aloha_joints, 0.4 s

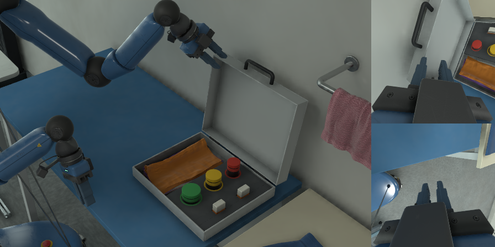R joints -25 -2 124 -23 -108 -37, 438 -136 116, 34 -24 -91, 72 -55 42, 18. L joints -1 46 95 -13 -99 -44, 740 258 385, 65 21 -72, -39 -72 -57, 28. Torso joints 661. Base. Camera 926 -1102 1198, -16 77 -61, 98 21 0
[-0.011, 0.809, 1.663, -0.226, -1.735, -0.768, 0.30, -0.443, -0.037, 2.169, -0.396, -1.888, -0.654, 0.19, 0.661, 0.000, 0.000, 0.000]

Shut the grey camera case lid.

[0.006, 0.979, 1.392, -0.176, -1.648, -0.898, 0.30, -0.341, -0.102, 2.212, -0.367, -1.836, -0.730, 0.19, 0.661, 0.000, 0.000, 0.000]
